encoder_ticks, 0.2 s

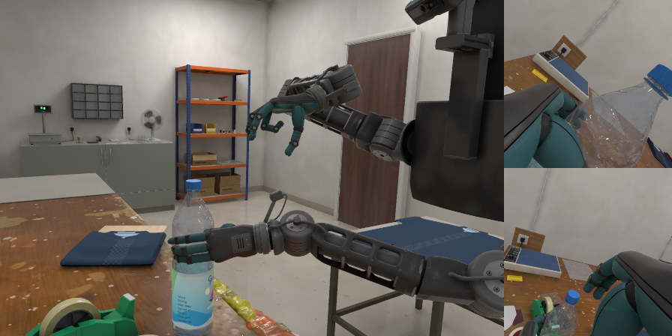R joints 125 55 -99 132 56 -91 105, 506 -182 414, 45 6 -89, 81 -44 38, 70, tips 15 4 124, 24 89 125, 6 89 125, -10 40 66. L joints 47 -6 -58 69 -19 -33 137, 664 -232 208, 38 -90 -21, -92 -38 -1, 84, tips 15 1 125, 21 -100 126, 4 -95 126, -13 -96 122. Torso joints 310. Camera 954 491 479, -51 -85 -15, -86 51 2
3470,2673,919,3553,2690,1016,3247,70,15,4,124,24,89,125,6,89,125,-10,40,66,2581,1981,1392,2834,1836,1672,3601,84,15,1,125,21,-100,126,4,-95,126,-13,-96,122,310

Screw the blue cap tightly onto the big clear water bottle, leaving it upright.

3470,2673,919,3553,2690,1016,3247,71,15,4,124,24,89,125,6,89,125,-10,40,66,2581,1982,1391,2835,1840,1671,3600,69,15,-11,127,20,-95,127,4,-85,125,-13,-92,122,310
